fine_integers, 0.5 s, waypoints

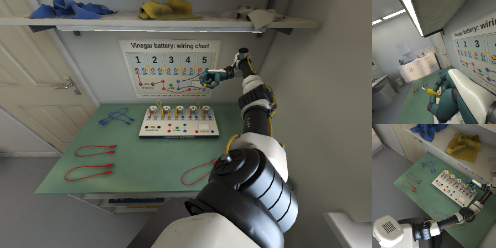R 341 -577 1162, -6 89 -45, 97 17 20, 1, tips 18 35 106, 18 56 108, 7 45 62, -10 43 56, -22 42 51. Base. Head -50 45. Camera 51 -70 1483, 44 -54 -72, -77 -64 1
34127,-57654,116209,-13212,-17782,-10337,108,1812,3453,10650,1849,5648,10850,655,4474,6234,-1050,4325,5560,-2198,4179,5088,0,0,0,-8813,7848

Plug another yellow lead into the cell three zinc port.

33900,-57064,116809,-12251,-19345,-11181,0,1815,4165,10248,1981,4848,10350,655,4477,6226,-978,4262,5574,-2124,4082,5168,-12,-53,-1,-8805,7848
